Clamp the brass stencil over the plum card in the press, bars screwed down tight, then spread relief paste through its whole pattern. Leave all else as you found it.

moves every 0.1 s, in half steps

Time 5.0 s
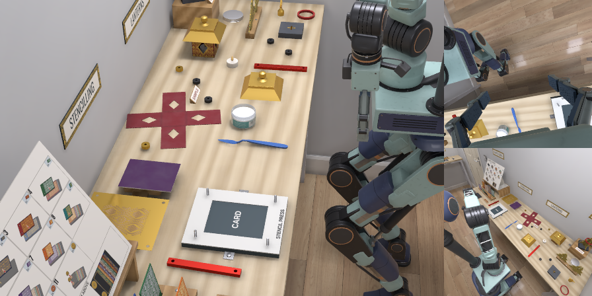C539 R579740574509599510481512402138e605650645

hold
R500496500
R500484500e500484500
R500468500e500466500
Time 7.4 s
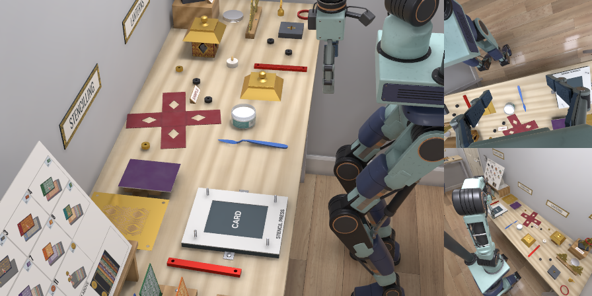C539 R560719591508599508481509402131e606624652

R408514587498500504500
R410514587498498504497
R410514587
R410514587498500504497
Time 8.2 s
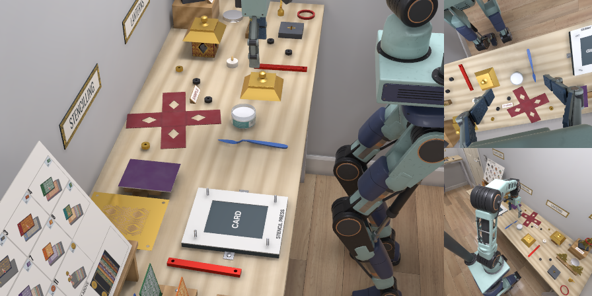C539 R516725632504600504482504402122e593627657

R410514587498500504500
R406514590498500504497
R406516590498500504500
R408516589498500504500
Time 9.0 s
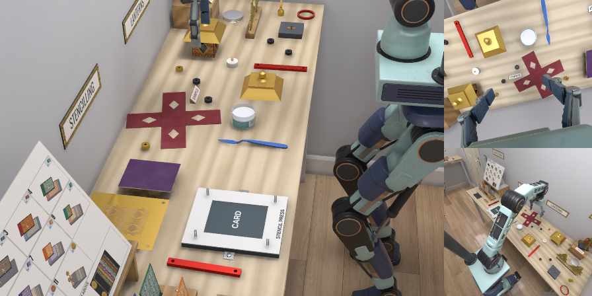C539 R480731666501600500482500402119e566641667

R478502521
hold
R500500498
R500500498
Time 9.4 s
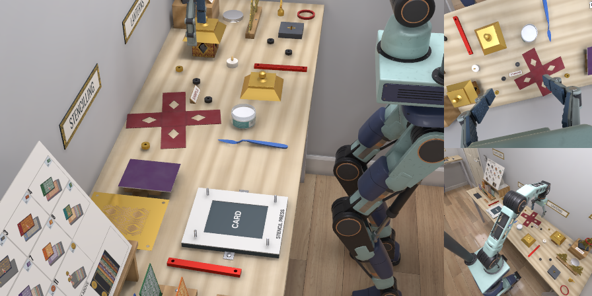C539 R478731667500600500482500402119e563643668

hold
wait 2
B500501501
B500505504
B500510508
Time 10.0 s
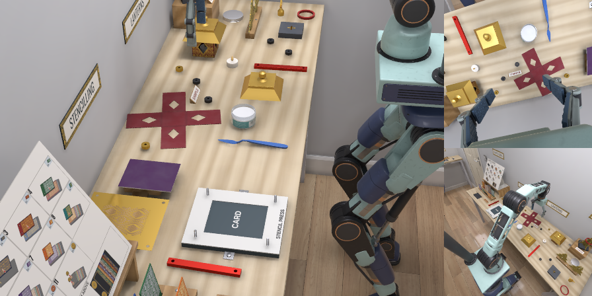C539 R478731666500600500483500402119e563643667

B501515512
B501519516
B501524519
B500528522
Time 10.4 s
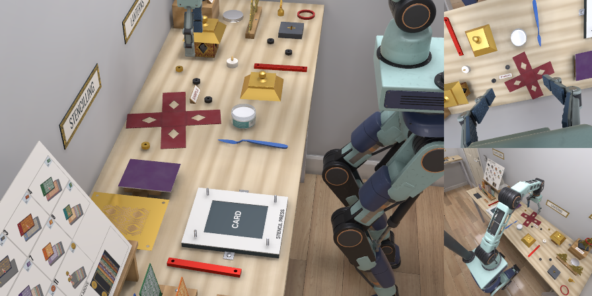C539 R476731651500600500487500401119e562643656

B501531525
B501533528
B501535529
B500536529
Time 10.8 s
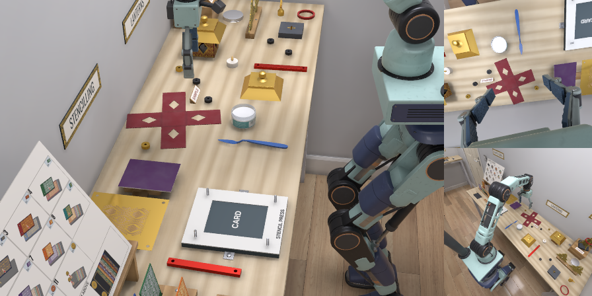C539 R475731624500600500495500400119e560643636

B500537530
B501536530
B501535529
B501534528
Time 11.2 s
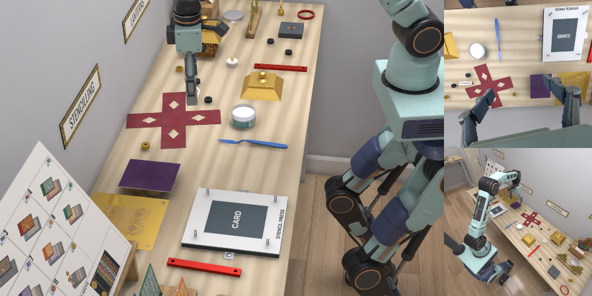C539 R477731598500600500503500400119e561643614

B500531525
B500529524
B501525520
B501521517
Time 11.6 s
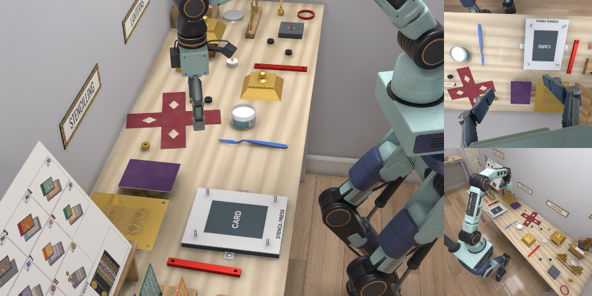C539 R481731571500600500512500401119e562643597

B501516513
B500512510
B500507506
hold
